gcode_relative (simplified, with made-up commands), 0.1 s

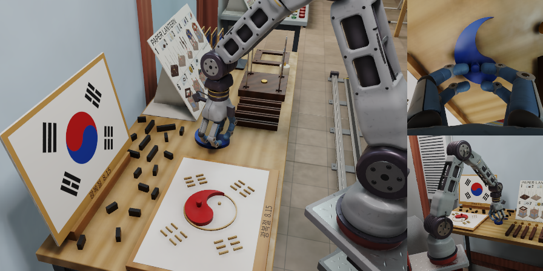R 513 -420 16, 0 1 -100, -92 -40 0, 18, tips 18 -17 131, 18 17 131, -18 17 131, -18 -17 131. Base. Camera 1004 362 666, -41 -72 -57, -87 49 0

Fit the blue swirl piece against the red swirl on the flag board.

G91 G1 X0.1 Y-0.1 Z-0.9 A0.0 B0.0 C0.0 S9.6
